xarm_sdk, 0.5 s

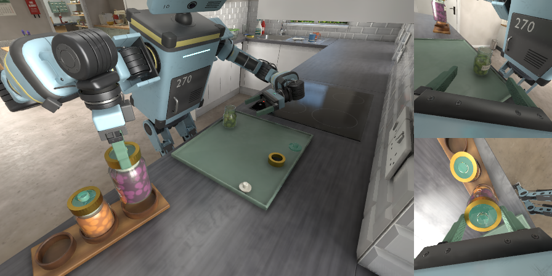R 371 -515 1106, 0 1 -100, -91 41 0, 74. L 392 82 989, -58 -77 -27, -80 60 1, 110. Base. Camera 742 -659 1381, -53 63 -57, 78 63 -2
right.set_servo_cartesian([371.5, -515.3, 1105.9, 180.0, 0.5, -114.2])
right.set_gripper_position(571)
left.set_servo_cartesian([391.8, 81.9, 988.5, 178.8, -74.4, -125.5])
left.set_gripper_position(850)
base.move(0.0, 0.0, 0.0)

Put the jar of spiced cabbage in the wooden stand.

right.set_servo_cartesian([369.1, -513.8, 1084.7, 180.0, 0.5, -114.2])
right.set_gripper_position(495)
left.set_servo_cartesian([391.5, 82.4, 988.6, 178.9, -74.5, -125.6])
